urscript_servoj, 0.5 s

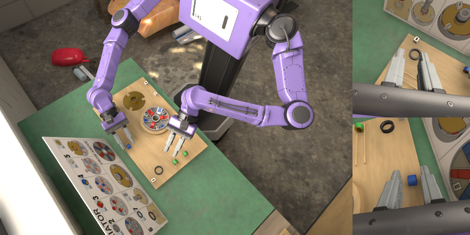R joints 62 12 108 47 95 57 -82, 653 40 826, 16 78 -61, 98 -21 0, 32. L joints 57 52 108 118 -10 97 51, 576 210 910, 74 19 -64, 24 -97 0, 25. Torso joints 734. Base. Camera 791 377 1714, -36 -27 -89, -67 74 5
servoj([1.0888, 0.2107, 1.8903, 0.8276, 1.6565, 0.9935, -1.4348]) # right
rq_move(169) # right
servoj([0.9878, 0.9011, 1.8888, 2.0604, -0.1809, 1.6981, 0.8822]) # left
rq_move(188) # left
set_torso([0.734])
set_base([0.000, 0.000, 0.0000])

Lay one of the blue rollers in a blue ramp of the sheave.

servoj([1.0849, 0.1978, 1.8913, 0.8091, 1.6589, 0.9903, -1.4451]) # right
rq_move(221) # right
servoj([0.9876, 0.9012, 1.8891, 2.0601, -0.1804, 1.6972, 0.8824]) # left
set_base([0.000, 0.000, 0.0001])
